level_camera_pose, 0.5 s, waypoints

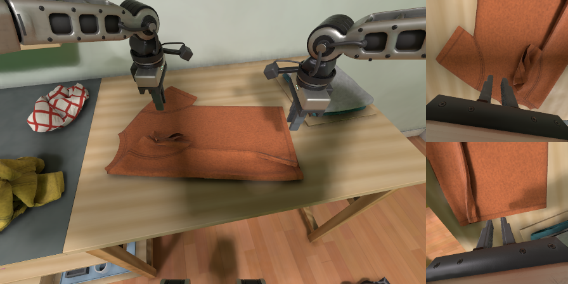R 201 380 361, 0 100 1, 1 -1 100, 18. L -143 381 435, 0 100 0, -2 0 -100, 18. Base. Head 0 52. Camera 1263, 0 79 62, 100 0 0
R550595340500600501501499600018 L464595359500600500498500400018 B500500500 E500500

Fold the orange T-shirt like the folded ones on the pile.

B546498446
